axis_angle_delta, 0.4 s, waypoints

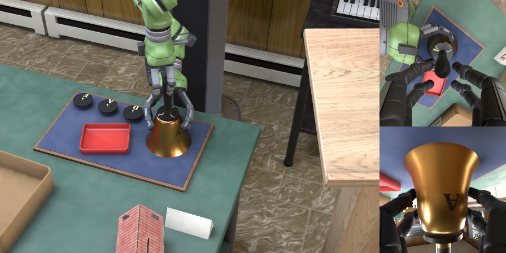R 597 -77 72, 81 -5 -58, 6 100 0, 79, tips 18 -48 146, 18 47 146, -18 40 146, -18 -41 146. L 601 -94 213, 0 0 -100, 97 23 0, 31, tips 18 23 147, 18 -24 147, -18 -23 147, -18 23 147. Base. Camera 1614 -53 1065, -71 2 -70, 2 100 1

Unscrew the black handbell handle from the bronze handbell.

right position: 0.0 0.0 0.0; rotation: -0.29 -0.95 -0.09 0.2; gripper: 6.5; thumb: 0.0 2.2 -0.3; index: 0.0 -3.7 -0.6; middle: 0.0 -3.2 -0.8; ring: 0.0 3.4 -0.8
left position: -1.6 0.5 0.0; rotation: 0.00 0.00 -1.00 56.5; gripper: 3.1; thumb: 0.0 0.1 0.0; index: 0.0 0.0 0.0; middle: 0.0 0.0 0.0; ring: 0.0 0.0 0.0
